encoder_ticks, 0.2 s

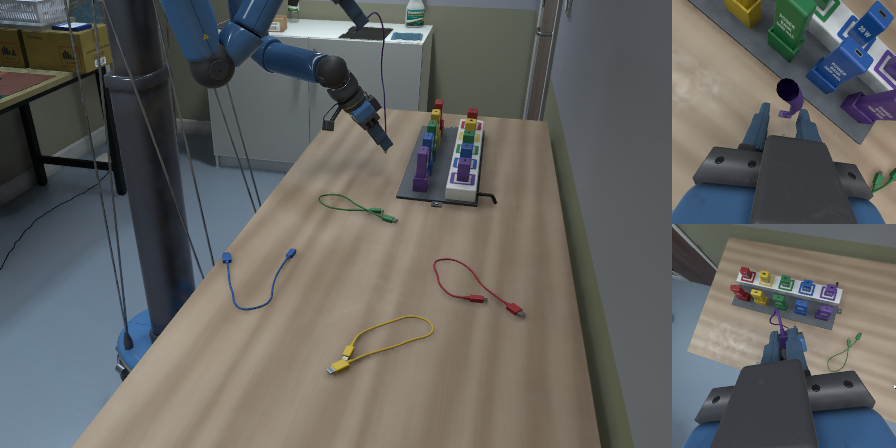R joints -43 10 137 -12 -108 11, 432 52 1219, 58 27 -77, 42 -91 0, 12. L joints -33 -1 92 -31 -72 68, 490 81 922, 53 24 -81, 49 -87 6, 40. Torso joints 835. Base. Camera 725 -1372 1478, -21 85 -48, 97 24 0
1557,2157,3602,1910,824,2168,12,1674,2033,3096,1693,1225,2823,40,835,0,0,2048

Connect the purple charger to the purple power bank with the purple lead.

1557,2157,3603,1910,825,2168,0,1680,2036,3091,1695,1231,2817,40,835,0,0,2048
